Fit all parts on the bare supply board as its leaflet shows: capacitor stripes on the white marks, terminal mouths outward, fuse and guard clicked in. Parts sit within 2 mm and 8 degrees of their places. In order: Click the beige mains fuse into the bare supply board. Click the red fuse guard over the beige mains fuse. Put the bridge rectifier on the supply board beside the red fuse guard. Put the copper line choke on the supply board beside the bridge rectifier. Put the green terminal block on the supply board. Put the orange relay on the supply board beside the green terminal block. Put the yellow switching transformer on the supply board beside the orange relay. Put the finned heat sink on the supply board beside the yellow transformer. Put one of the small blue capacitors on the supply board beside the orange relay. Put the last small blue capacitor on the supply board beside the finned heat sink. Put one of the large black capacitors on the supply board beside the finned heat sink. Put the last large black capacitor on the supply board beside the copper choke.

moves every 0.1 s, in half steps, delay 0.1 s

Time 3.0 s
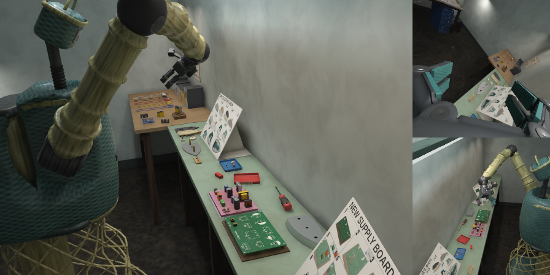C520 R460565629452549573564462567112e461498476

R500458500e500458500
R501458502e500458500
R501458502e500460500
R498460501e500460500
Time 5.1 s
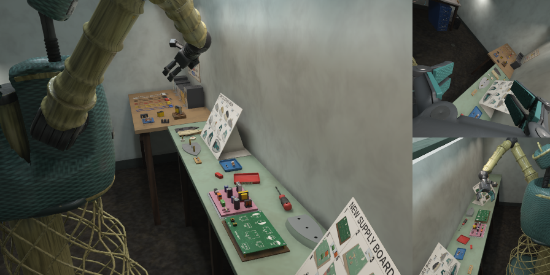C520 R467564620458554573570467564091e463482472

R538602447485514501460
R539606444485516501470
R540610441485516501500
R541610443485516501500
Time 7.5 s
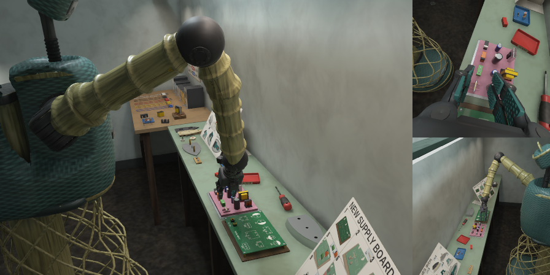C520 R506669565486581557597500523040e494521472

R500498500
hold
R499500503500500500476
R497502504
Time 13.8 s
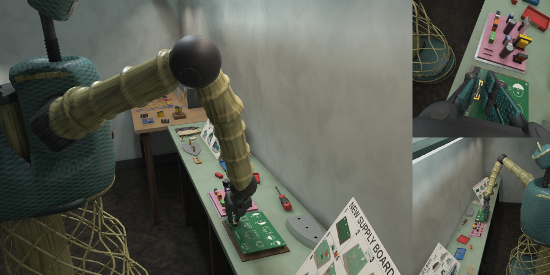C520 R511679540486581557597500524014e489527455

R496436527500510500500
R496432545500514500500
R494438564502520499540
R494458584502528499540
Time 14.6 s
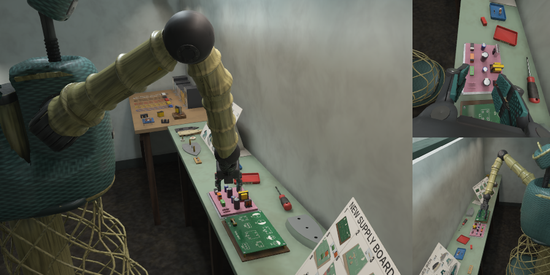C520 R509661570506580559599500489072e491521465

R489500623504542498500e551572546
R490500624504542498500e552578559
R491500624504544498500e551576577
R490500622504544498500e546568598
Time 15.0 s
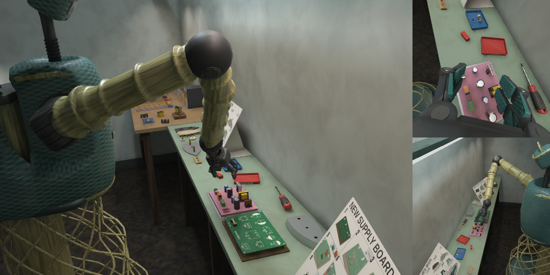C520 R506661596525580555591500458071e502535480

R490500624504542498500e540560617
R488502625504542498500e531554635
R489508623503542496500
R489530614503538496500
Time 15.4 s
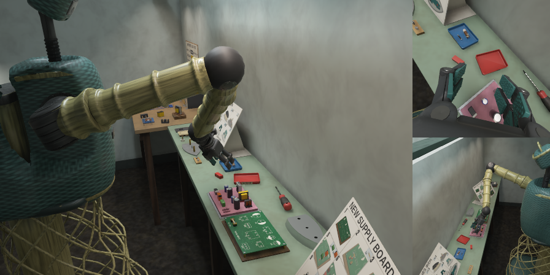C520 R504661623542579545573500432071e509545509

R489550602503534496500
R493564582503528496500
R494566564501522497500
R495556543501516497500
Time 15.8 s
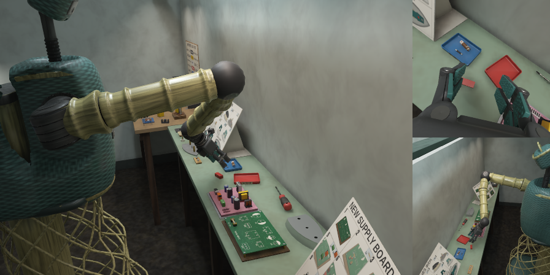C520 R503672643552578534555500416071e510562533

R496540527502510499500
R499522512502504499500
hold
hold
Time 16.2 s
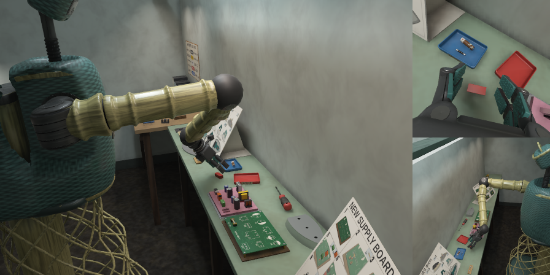C520 R502680648555578531549500413071e509568538

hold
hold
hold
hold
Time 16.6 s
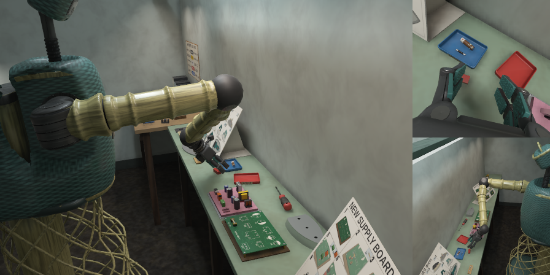C520 R502680648555577532550500413071e509568538

R499498503e498494505
R498488510500502500500e497488511
R497476517e496484513
R494466532500506500500e491482527
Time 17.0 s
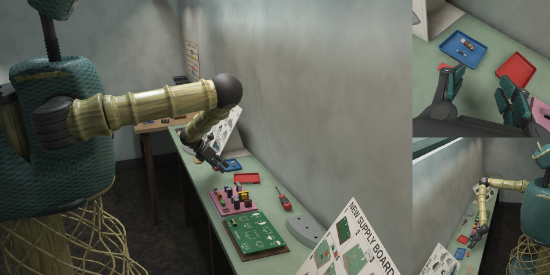C520 R502678649555577531549500413071e509565540

R491464545502508499500
R488476551501510497500
R491492552501510497500
R490518550499510498500
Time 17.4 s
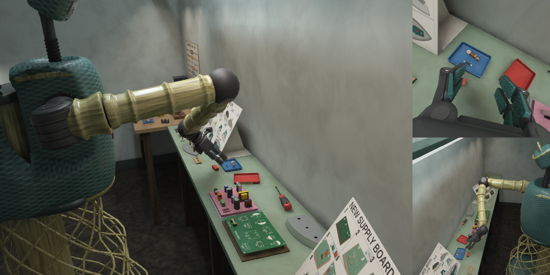C520 R500672659558577528543501410071e506565550

R492534547500510500500
R493536535502506499500
R496528522502504499500
R497514511
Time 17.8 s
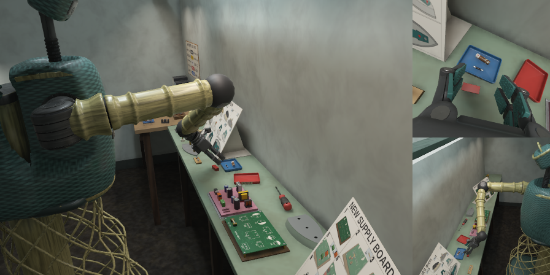C520 R499679668559577525538500407071e503572559

hold
hold
hold
R499504503500498500486
R498506505
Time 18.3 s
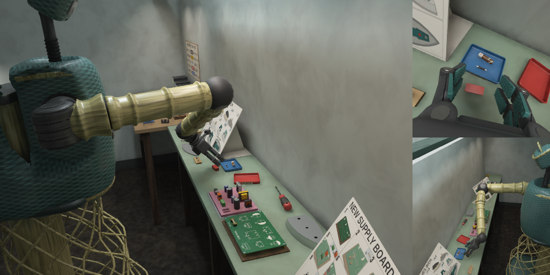C520 R499680669560576525537501407071e503573559

R496510506500496500500
R497514508
R498520505500498500500
R498522501
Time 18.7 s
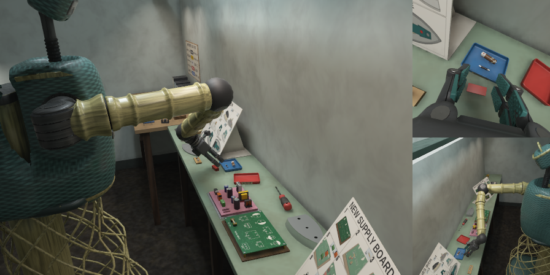C520 R498682670559577526539501408057e502575561

R500518500
R500512500
R500508500
hold
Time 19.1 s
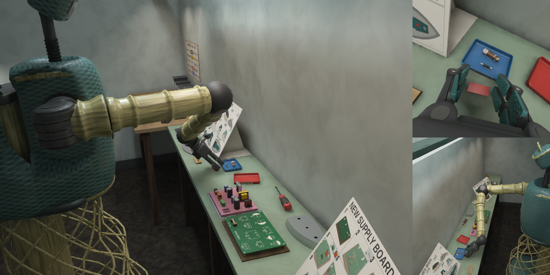C520 R498686670559577526540501408057e502578561

R499502498
R499500498500500500476
R500500500
hold
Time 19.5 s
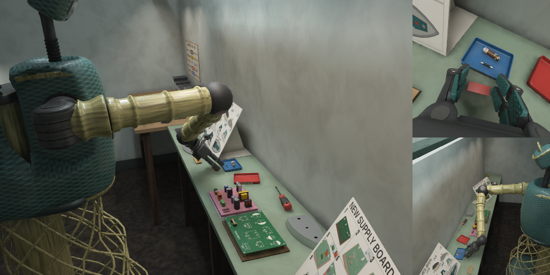C520 R498686670559576526540501408053e502578561

hold
hold
hold
R499486498
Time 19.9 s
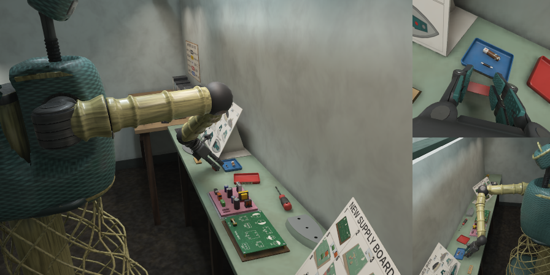C520 R498686670559576526540501408044e502578561

R500468496
R503446483
R505430470e510440468
R506424454499502503500
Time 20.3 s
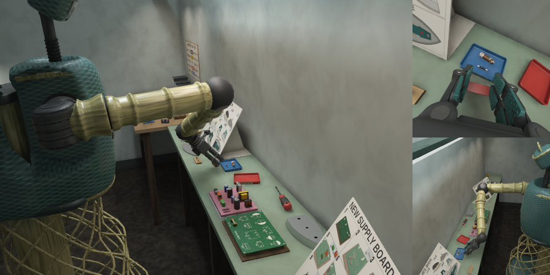C520 R499676667559576526540501408044e504569556

R507426440
R512442422500504504500
R514462405500504504500
R516482391498504505500
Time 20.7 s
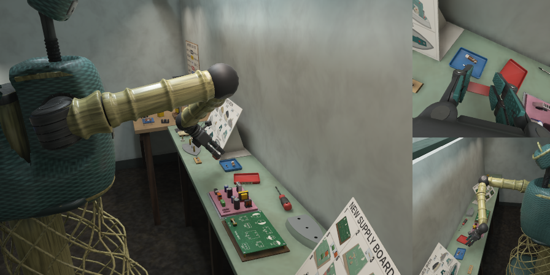C520 R501663650557578525538502407044e508558540

R518494381498506505500
R518502376499506507500
R517502375499504507500
R516502373498504505500
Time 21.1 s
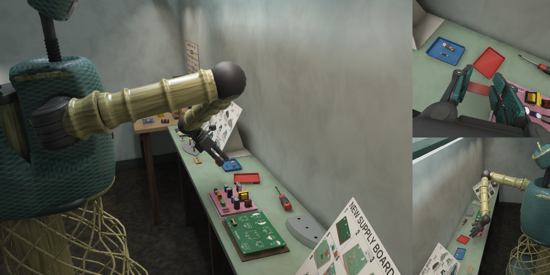C520 R504662627555580524535503406044e510555521

R517502375498506505500e495480381
R517502375499506507500
R517500375499506507500
R518500374498506505500
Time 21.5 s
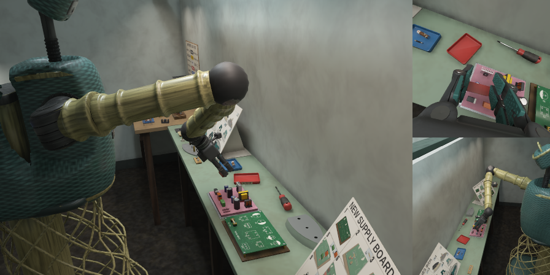C520 R508662596552583522531505405044e508551487

R517502375498504505500
R516502377499504507500
R516500377499506507500
R517500379498506505500
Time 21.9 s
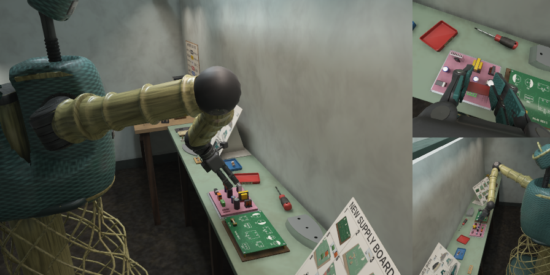C520 R511663572549585520528506404044e501549465

R515502384498504505500
R512510400500504504500
R511520416500504504500
R511538434499504503500
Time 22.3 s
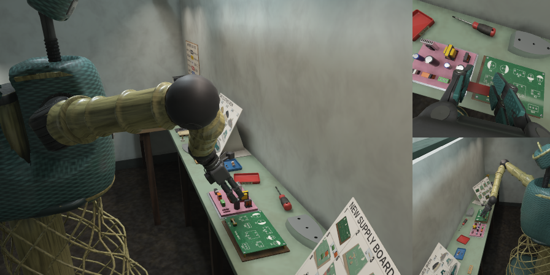C520 R514665546547586519525508403044e485549435

R508552449499504503500
R502550465
R502538479
R500522491
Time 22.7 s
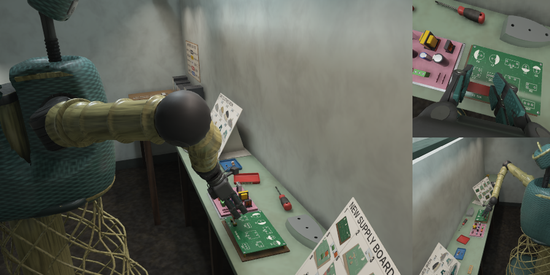C520 R515675538546587518523508403044e483556429

hold
hold
hold
hold
R500502500
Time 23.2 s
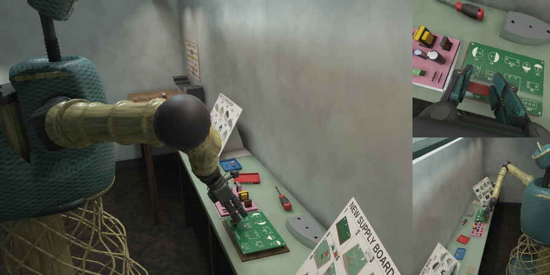C520 R515676537546587518523508403044e483557429

R498506501
R498510501
R499508503
R499506503
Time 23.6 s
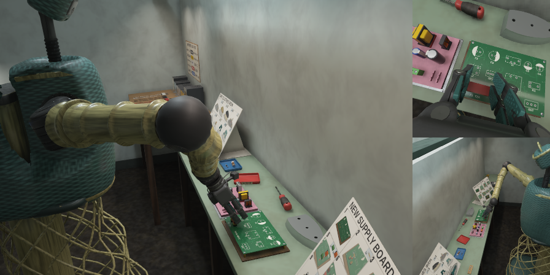C520 R515678538546587518523508403044e483558430

R496502502
R493500504498500496500
R493502504497500486500
R492504502497500477500
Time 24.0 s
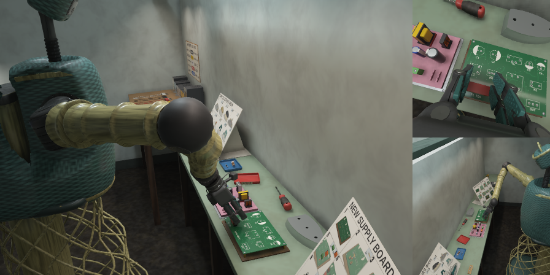C520 R514678538550585517523505403044e484560430

R492504502499500476500
R495502503499500480500
R496504502500500487500
R498504501
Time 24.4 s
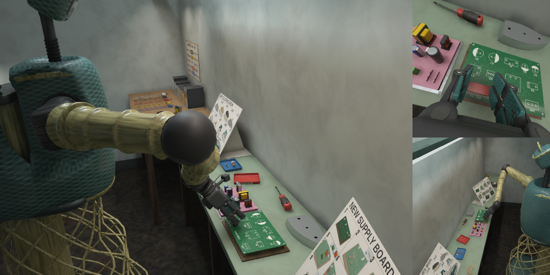C520 R513679538561577516524501403044e485567430

R498502501500500496500
R498502501499500498500
hold
hold
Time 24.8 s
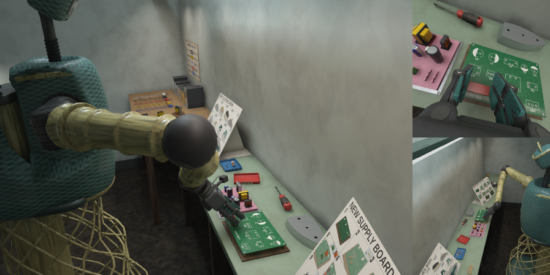C520 R513680538563576515524500403044e486568431

hold
R500504500
R500508500
R500510500
R500512500
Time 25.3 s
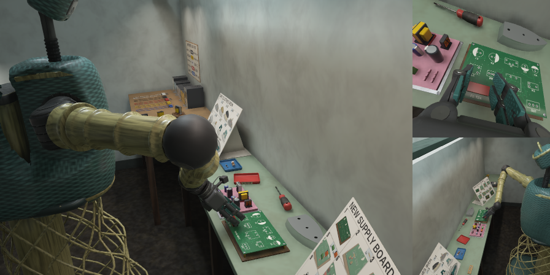C520 R513680538563576516524500403044e486568431

R500516500
R500518500
hold
hold
R500508500
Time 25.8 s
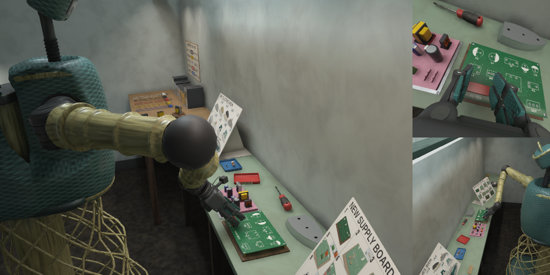C520 R513680538563576516524500403044e486568431

R500502500501500502510
R498500501500500500508
hold
hold
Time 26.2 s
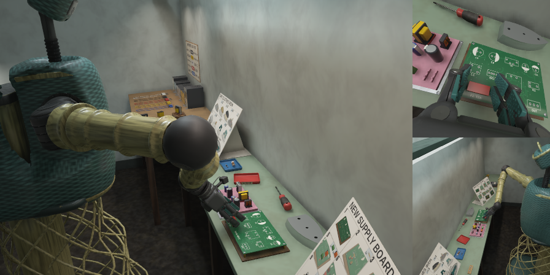C520 R512681538563576516524500403052e486568431

hold
hold
R500486500
R501472502
R497462513
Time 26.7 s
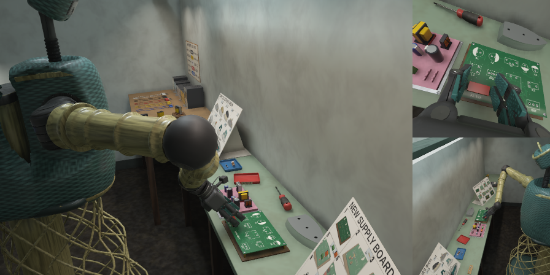C520 R513678538563576516524500403052e485566430

R493462526
R491474552499500503500
R484490578499500503486
R477498600
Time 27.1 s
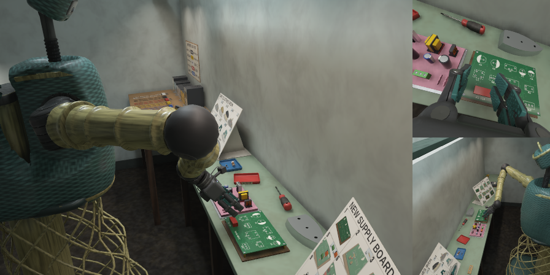C520 R511672546562577516524501403052e491563440

R474500612
R473498619
R473500619499500503500
R473500617
